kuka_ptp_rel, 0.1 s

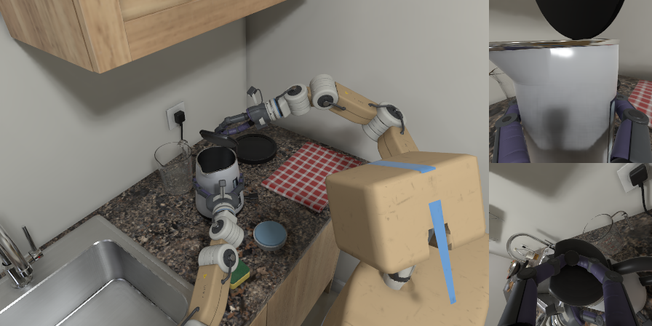R joints 111 50 -79 89 -47 9 -119, 596 -207 271, 68 62 -38, 18 -65 -74, 10, tips 0 -12 144, 0 15 144. L joints 63 -5 -67 72 0 -29 142, 583 -174 119, 72 -69 -9, -70 -72 0, 125, tips 0 67 146, 0 -75 145. Torso joints 425. Camera 13 416 829, 49 -61 -62, -79 -61 -1

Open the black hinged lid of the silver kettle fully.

R: PTP_REL {A1 -1.74, A2 0.88, A3 1.19, A4 -1.21, A5 1.67, A6 2.42, A7 1.44}
R: GRIP(0.0)
L: GRIP(109.5)
